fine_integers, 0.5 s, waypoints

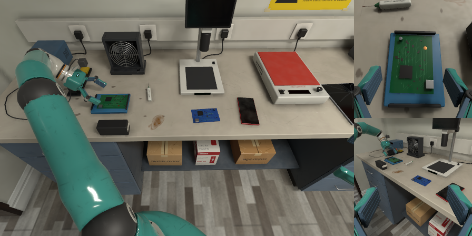R 505 -77 230, -1 100 -7, 100 1 1, 96. L 296 657 59, 49 -51 -71, -72 -69 0, 90. Camera 115 53 592, 45 43 -78, 69 -72 0
50511,-7681,23024,-12493,-12702,-11715,9600,29567,65694,5866,24445,-10401,10156,8966

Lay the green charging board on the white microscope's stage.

50531,-7686,23009,-12493,-12702,-11719,9600,29913,65425,3803,24388,-10503,10100,8965
